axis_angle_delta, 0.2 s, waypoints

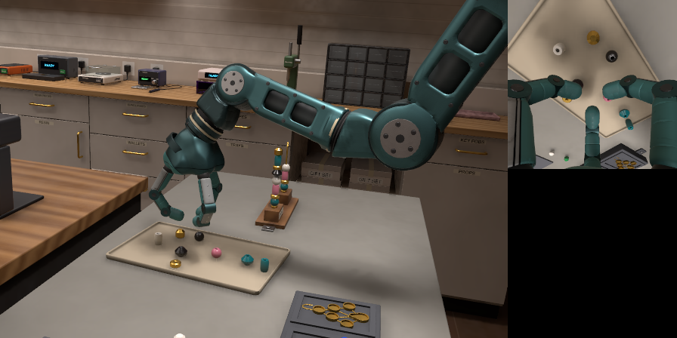R 525 -148 937, -1 0 -100, -100 -6 1, 28, tips 0 -23 136, 19 11 136, -19 11 136. Camera 377 664 1265, 6 -96 -27, -99 -8 6

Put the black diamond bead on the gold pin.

position: 1.1 2.1 -1.5; rotation: -0.01 -0.29 0.96 1.7; thumb: 0.0 0.0 0.0; index: 0.0 0.0 0.0; middle: 0.0 0.0 0.0
